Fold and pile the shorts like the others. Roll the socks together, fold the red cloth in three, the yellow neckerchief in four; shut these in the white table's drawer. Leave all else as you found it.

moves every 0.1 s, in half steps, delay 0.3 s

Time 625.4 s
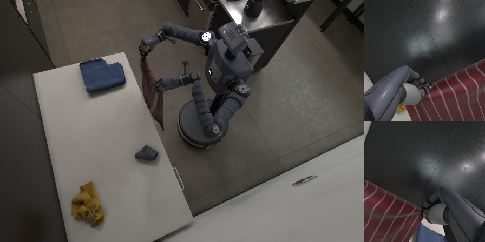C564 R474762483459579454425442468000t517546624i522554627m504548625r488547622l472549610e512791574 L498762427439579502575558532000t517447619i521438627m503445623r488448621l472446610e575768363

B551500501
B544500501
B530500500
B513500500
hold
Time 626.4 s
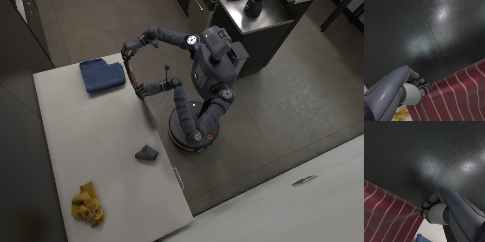C564 R449762472459579454425442468000t517546624i522554627m504548625r488547622l472549610e487791563 L473762416439579502575558532000t517447619i521438627m503445623r488448621l472446610e549768352

hold
hold
hold
hold
R494504498501500498500 L494504498501500498500
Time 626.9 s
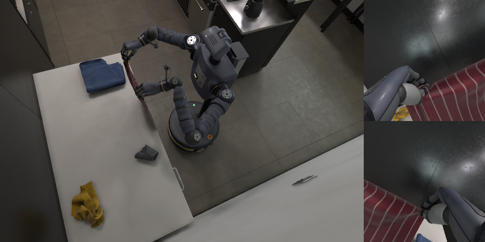C564 R449762472459579454425442468000t517546624i522554627m504548625r488547622l472549610e487791563 L473762416439579502575557532000t517447619i521438627m503445623r488448621l472446610e549768353

R489508495502500496500 L489508495502500496500
R480514491502500494500 L480514491502500494500
R472520488503500493500 L472520488503500493500
R466526483504500491500 L466526483504500491500
R462528482505500489500 L462530482505500489500
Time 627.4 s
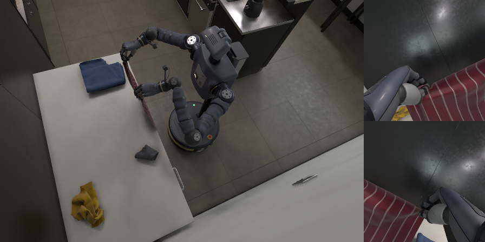C564 R447764471460580455424444468000t517546624i522554627m504548625r488547622l472549610e486792563 L471764416440580503576556533000t517447619i521438627m503445623r488448621l472446610e549768353

R459530483505500489500 L462532482505500489500
R461532484505500489500 L461532484505500489500
R461534484505500489500 L461532484505500489500
R461534484507500490500 L461534484505500489500e493506506
R461534484507500488500 L462534482505500489500
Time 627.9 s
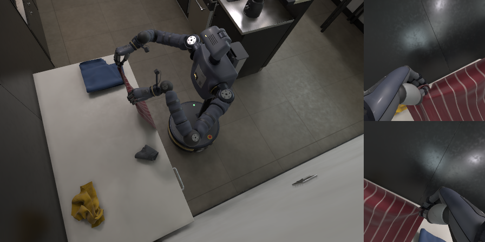C564 R438771467468585458419453466000t517546624i522555627m504548625r488547622l472549610e484793558 L461772411448585506581547534000t517447619i521438627m503445623r488448621l472446610e548772353

R464534483505500487500 L462534482505500487500
R463534484505500487500 L464536483505498487500
R463536484505500487500 L463536484505498487500
R463536484505500487500 L465536485505500487500
R465536485505500487500 L465538485505500487500
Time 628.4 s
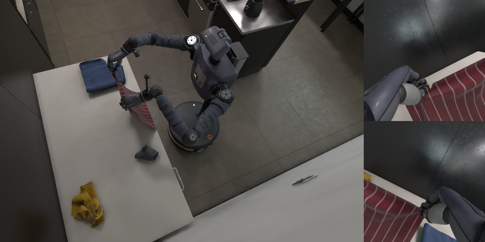C564 R427782462480591463414466463000t517547624i522555627m505547625r488547622l472549610e481795550 L450782407459591511586535537000t517447619i521438627m503445623r488448621l472446610e545775356

R465536485505500487500 L466538483505500487500
R465538485505502487500 L465538485505500487500
R465540485505502487500 L465540485505500487500
R467540486505500487500 L467540486505500487500
R471534488505500489500 L471534486505500487500e484498517
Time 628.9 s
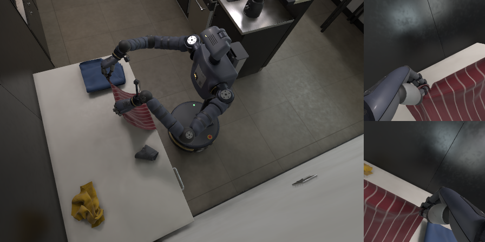C564 R418791459490594467411477461000t517547624i522556627m505547625r488547622l472549610e479795543 L442791403470594515590523538000t517447619i521438627m503445623r488448621l472446610e542778359

R476528490504500491500 L478528491505500489500
R483522493503500493500 L484520491503498493500
R491516496502500494500 L489516495502498494500
R494506498 L494508498
L498502499500500500500
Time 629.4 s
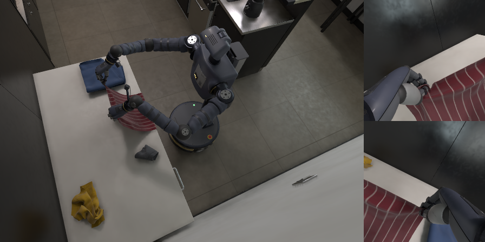C564 R411801455501596472409490461000t517548624i522556627m505546624r488547622l472549610e477794534 L435801400481596520592510539000t517447619i521438627m503445623r488448621l472446610e537779365

hold
hold
hold
hold
hold
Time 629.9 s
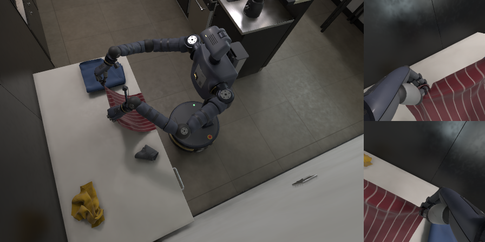C564 R410802455502596472409491461000t517548624i522556627m505546624r488547622l472549610e477794533 L434802400482596520592509539000t517447619i521438627m503445623r488448621l472446610e536779365

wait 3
R496498498501500498500 L496498498
R493498497 L493496497501500498500
R487496495501500498500 L487494495
R483494493502500496500 L483494493502500496500
R478490491502500496500 L478494491502500496500
R472490488503500497500 L473492486502500496500
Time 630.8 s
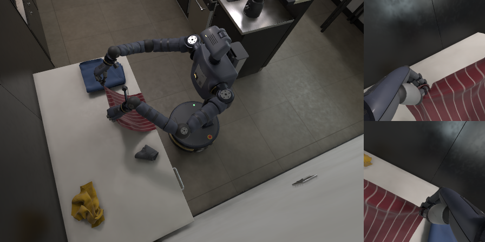C564 R409802455503596473409491460000t517548624i522556627m505546624r488547622l472549610e476794532 L433802399482596521592508539000t517447619i521438627m503445623r488448621l472446610e535779366

R471490488503502497500 L471490486502500496500
R472490488502502496500 L472488488502500496500
R472490488502500496500 L472490488502500496500
R472490490502500496500 L472490488502500496500
R476490490 L476490490
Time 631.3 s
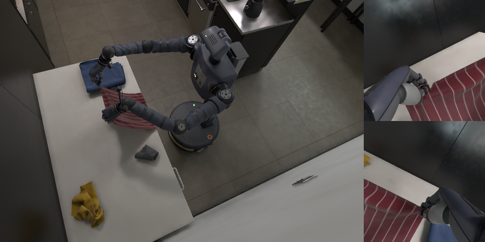C564 R403800452506597475408495461000t517548624i522556627m505546624r488547622l472549610e474788525 L427800397486596522592505539000t517447619i521438627m503445623r488448621l472446610e531776371

R480492491501500498500 L480492491501500498500
R485494494 L485494494501500498500
R491496496501500498500 L491496496
R494496498 L496498498
L499498497
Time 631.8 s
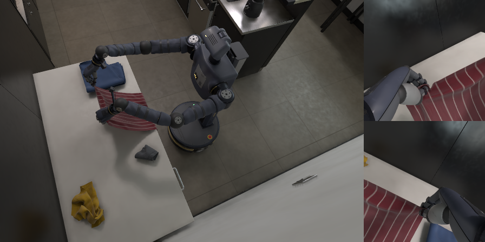C564 R396798449509597476408499461000t517548624i522556627m505546624r488547622l472549610e473781516 L420798394489596524592501539000t517447619i521438627m503445623r488448621l472446610e526771380

hold
hold
hold
hold
hold
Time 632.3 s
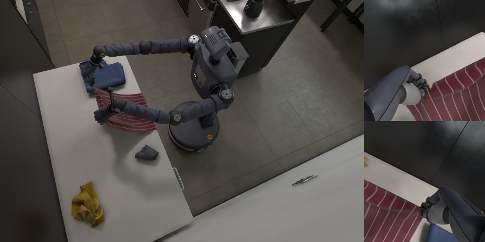C564 R395797448510597476408500460000t517548624i522556627m505546624r488547622l472549610e473779513 L419797393489596524592501539000t517447619i521438627m503445623r488448621l472446610e525770382

hold
hold
hold
L500500500499500497500
hold
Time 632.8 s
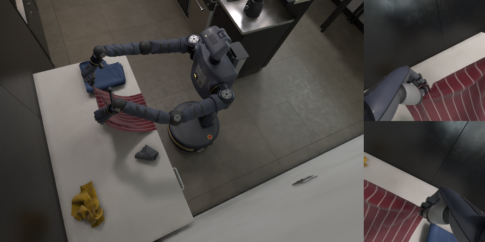C564 R395797448510597476408500460000t517548624i522556627m505546624r488547622l472549610e473779514 L419797393489596524592501539000t517447619i521438627m503445623r488448621l472446610e525770382

L501498503500500500500
hold
R502500501
hold
L500500500
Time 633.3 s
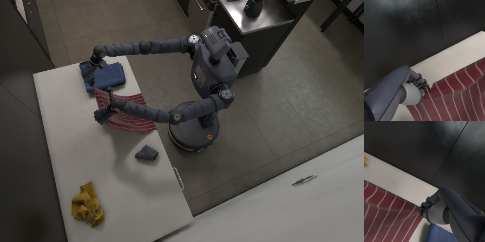C564 R395797449510597476408500460000t517548624i522556627m505546624r488547622l472549610e473779514 L419797393490597524592500539000t517447619i521438627m503445623r488448621l472446610e524770382

hold
hold
hold
hold
hold
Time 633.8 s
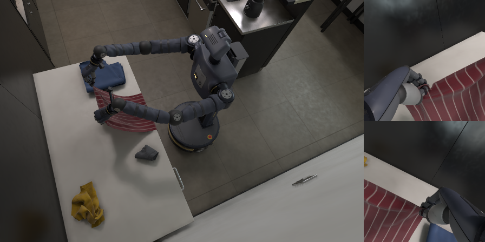C564 R395797449510597476408500460000t517548624i522556627m505546624r488547622l472549610e473779514 L419797393490597524592500539000t517447619i521438627m503445623r488448621l472446610e525770382

hold
hold
hold
hold
hold
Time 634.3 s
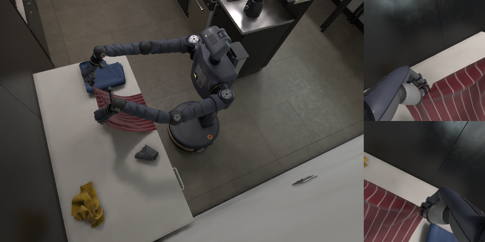C564 R395797449510597476408500460000t517548624i522556627m505546624r488547622l472549610e473779514 L419797393490597524592500539000t517447619i521438627m503445623r488448621l472446610e525770382

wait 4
R498506499 L498506499
R498514499 L498514499
R496526498 L498526499
R496534500499500502500 L497534497499500502500
R496540498 L497542497
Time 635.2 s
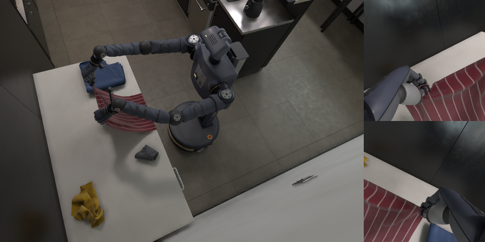C564 R395798449510597476408500460000t517548624i522556627m505546624r488547622l472549610e473779514 L419798393490597524592500539000t517447619i521438627m503445623r488448621l472446610e524770382

R498546499498500504500 L496546498498500504500
R498548499498500504500 L498550499498500504500
R499550502498502504500 L500548500498500504500
R500546500498500506500e505528519 L502546501498500506500e509524484
R504546502498500506500 L504546502498498506500
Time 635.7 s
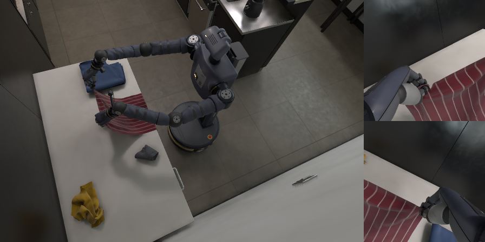C564 R394807448509597475408498460000t517548624i522556627m505546624r488547622l472549610e474785515 L418807393488597523592502539000t517447619i521438627m503445623r488448621l472446610e525776382

R509544504498500506500 L510546502498500506500
R517546507498500506500 L517546507498500506500
R523546512497500507500 L524544510497500507500
R529542512496500509500 L529542512496500509500
R533536514494500508500 L534538512496500509500
